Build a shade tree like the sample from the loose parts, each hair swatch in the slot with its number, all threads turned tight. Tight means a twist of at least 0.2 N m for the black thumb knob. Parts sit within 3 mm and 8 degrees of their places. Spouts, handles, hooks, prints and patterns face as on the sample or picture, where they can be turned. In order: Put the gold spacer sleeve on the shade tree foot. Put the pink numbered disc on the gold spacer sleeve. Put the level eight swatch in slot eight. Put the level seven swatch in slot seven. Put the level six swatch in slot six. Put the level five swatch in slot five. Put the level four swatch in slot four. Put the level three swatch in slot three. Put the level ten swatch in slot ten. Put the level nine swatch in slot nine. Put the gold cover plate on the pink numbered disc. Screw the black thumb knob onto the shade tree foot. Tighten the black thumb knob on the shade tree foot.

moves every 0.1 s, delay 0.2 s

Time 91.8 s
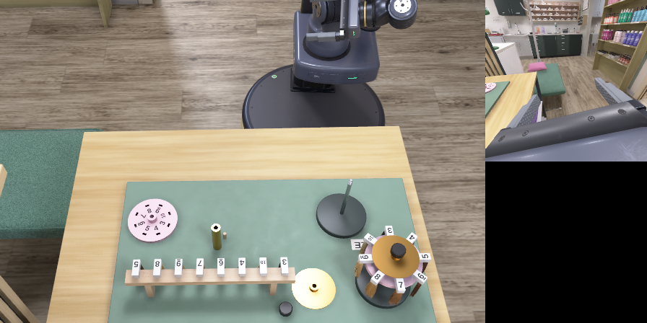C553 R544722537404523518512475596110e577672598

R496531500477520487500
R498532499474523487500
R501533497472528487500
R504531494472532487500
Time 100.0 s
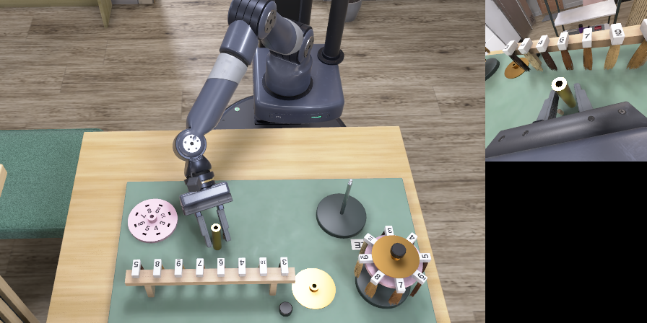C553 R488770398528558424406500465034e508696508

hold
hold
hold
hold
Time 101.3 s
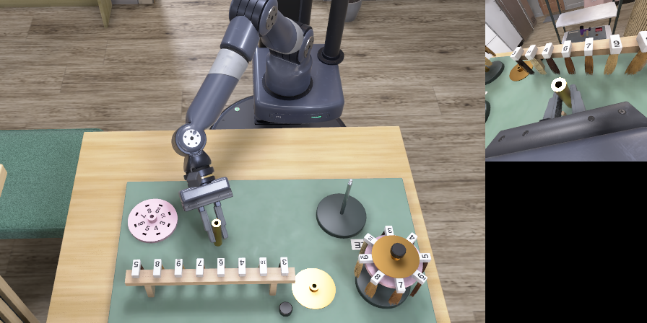C553 R490761398529558424407500464019e511692511

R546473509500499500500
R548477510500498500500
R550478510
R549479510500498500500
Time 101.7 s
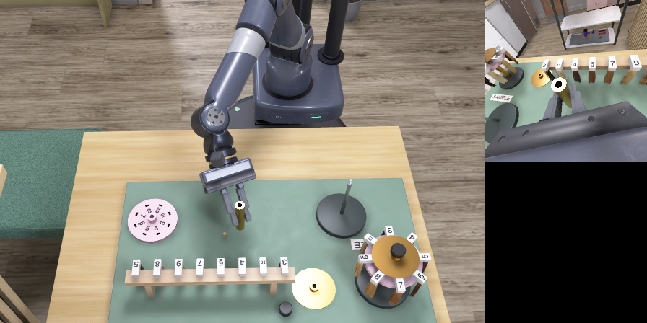C553 R504750401530558424407500463019e518686517

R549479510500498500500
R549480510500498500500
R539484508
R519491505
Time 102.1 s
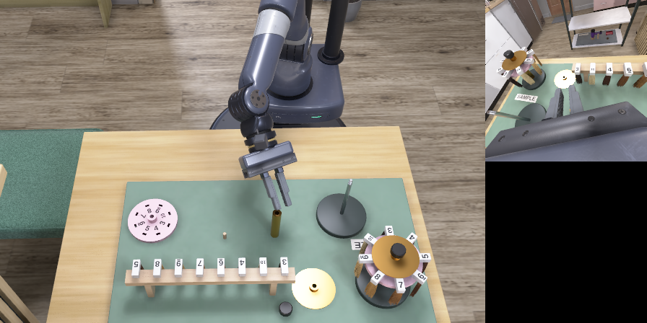C553 R529739405532558425408499461014e530678528

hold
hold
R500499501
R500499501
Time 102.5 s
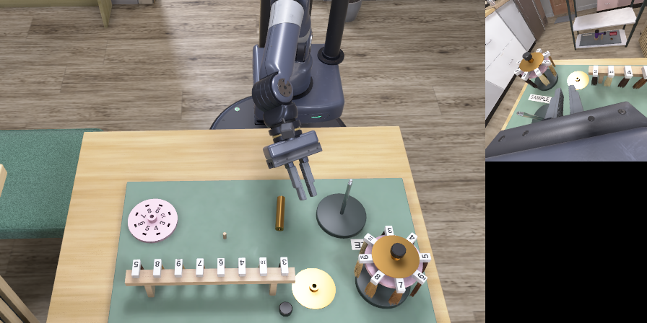C553 R537736407532558425408499460014e532677530

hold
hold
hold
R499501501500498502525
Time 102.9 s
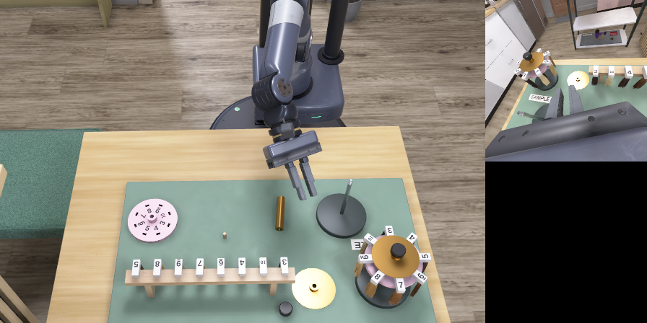C553 R537736407533558425408500460014e532677530

R499502502499495505500
R499503504498492508500
R499505506498489510500
R499506506498487512500
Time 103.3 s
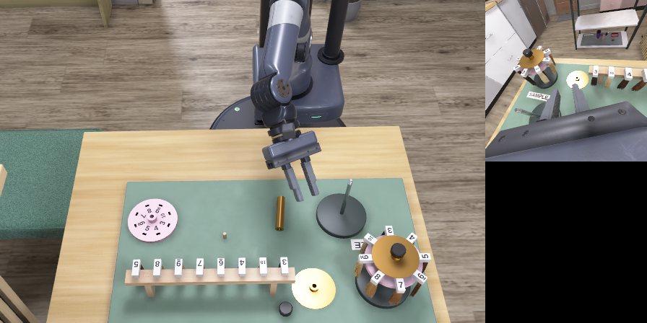C553 R536737408534559427412492454035e532678530

R498506506498486513500
R498506506498487512500
R498506506498487512500
R499505506498486512500
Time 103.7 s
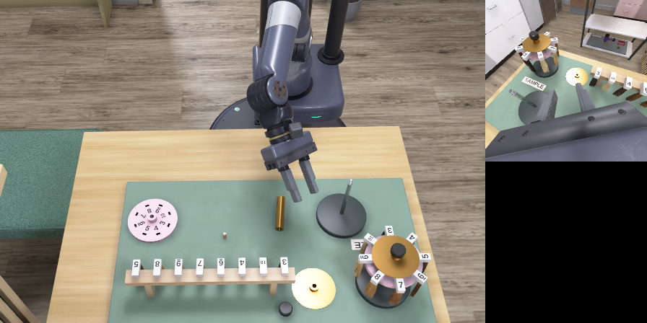C553 R536740410536563431424478439039e531678529

R498505506498486513500
R498506506498487512500
R498507506498487512500
R498507506498487512500
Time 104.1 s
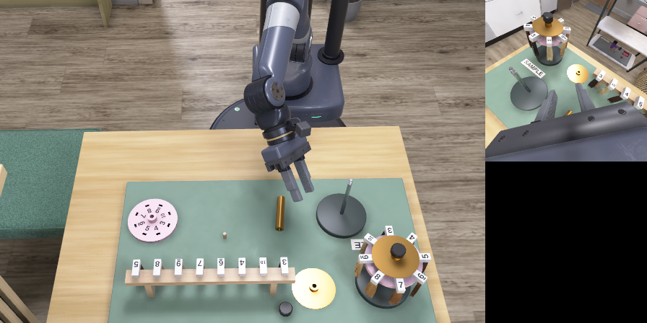C553 R535743413537569438446461425039e531678528

R498506506498487512500
R498506506498487513500
R498506506498487513500
R498506506498487512500
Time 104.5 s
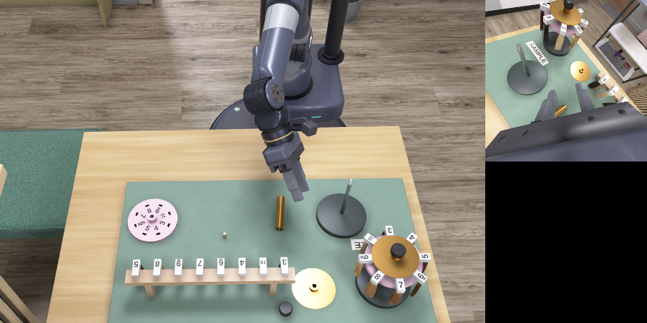C553 R534746415536573442468452419039e530679527

R498506506498486512500
R498506506498486512500
R497505506498487512500
R497505506498487512500
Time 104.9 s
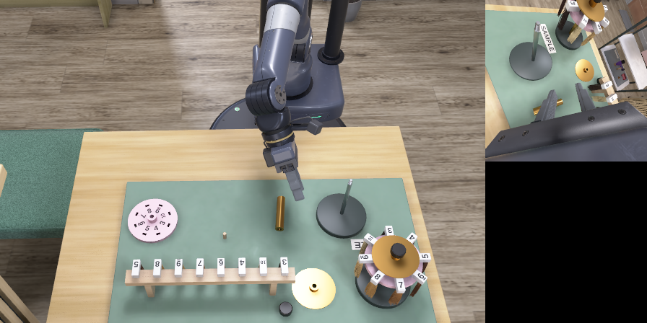C553 R534749417533578447495446416039e531679527

R497506506498487513500
R497506506498487513500
R497506506498487512500
R497506505498487512500
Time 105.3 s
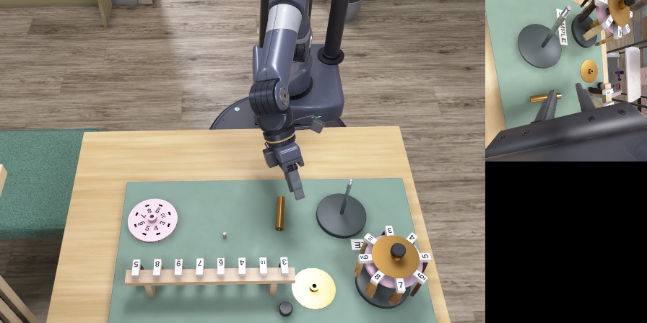C553 R532752420527583451526445421039e532679527

R497506505498487512500
R497506506498487512500
R497505506498487513500
R497505505498487513500
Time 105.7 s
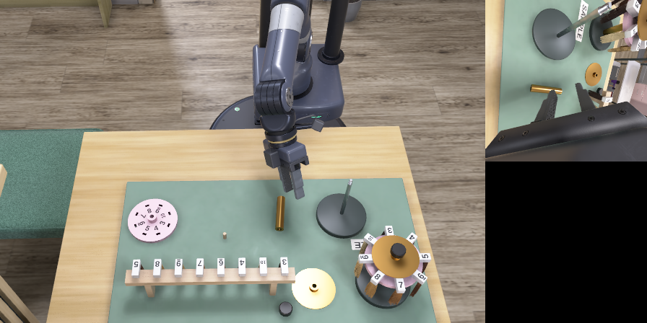C553 R531754422522586454548449429039e532678528

R497505505498487512500
R497505505498487512500
R497505505498486513500
R497506505498487512500
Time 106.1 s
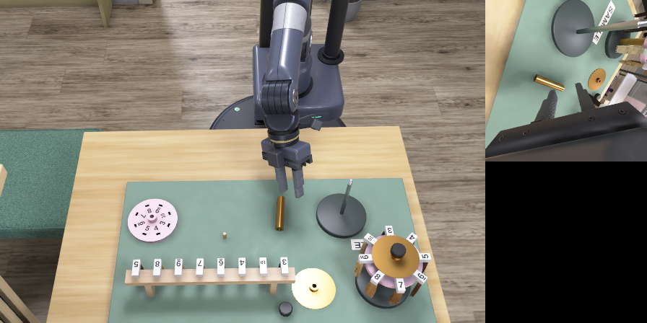C553 R530757424514588455570459442039e533678529

R497506505498487512500
R496505505498487512500
R497505505498487512500
R497505505498487513500
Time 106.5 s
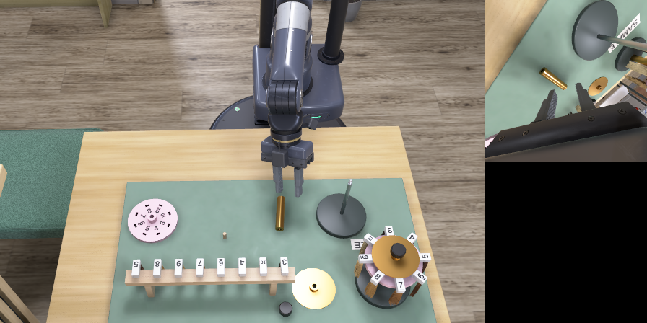C553 R529760426507589454587473460039e534677530

R497505505498487513500
R497505504498487512500
R497507503498487511500
R497512502499491508500
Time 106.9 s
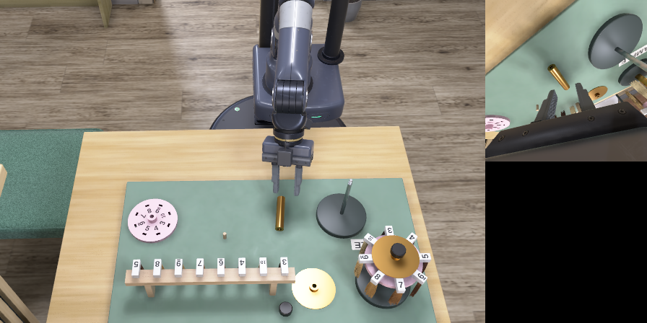C553 R527762428498587452598492482039e535676532

R498514500499495505500
R499511499
R500506499
hold
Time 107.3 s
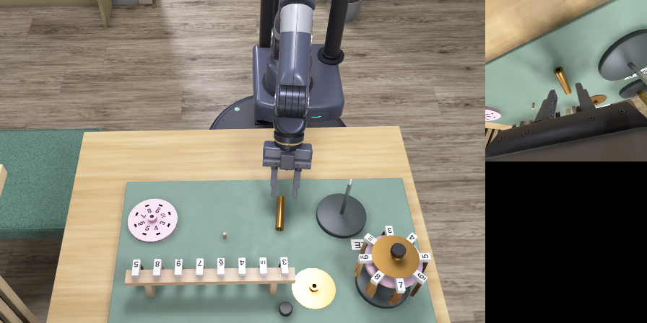C553 R526768428495587450600500492039e536677531

R500501501
hold
hold
hold
hold
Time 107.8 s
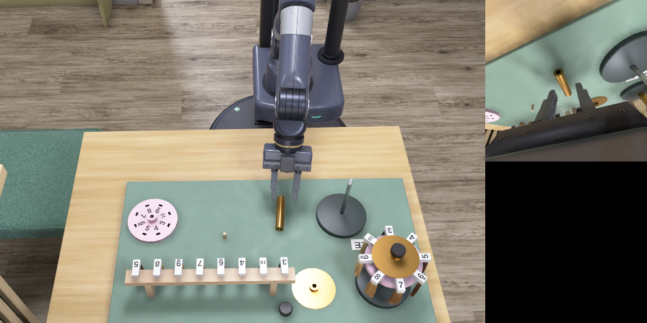C553 R527769427495586450600500491039e536677530

hold
R500500500
R499499500
R498495500
R497490499
R496488498500501500500
R496491498
R497501498
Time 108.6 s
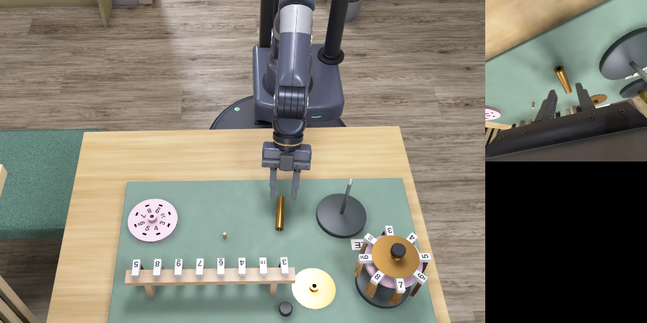C553 R525765427495587450600500491039e535677531

R499510498
R500510498
R500506499
R499503500
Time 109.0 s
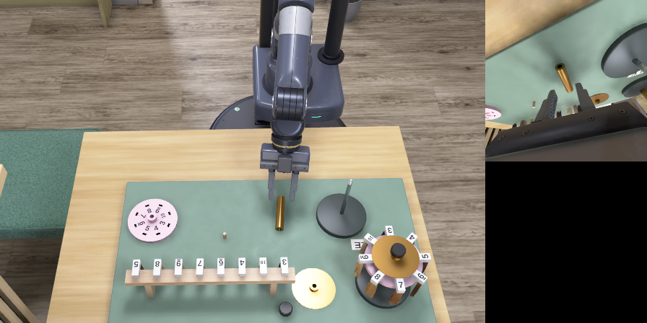C553 R525768426495587450600500490039e535678529

hold
R500500501
hold
hold
hold
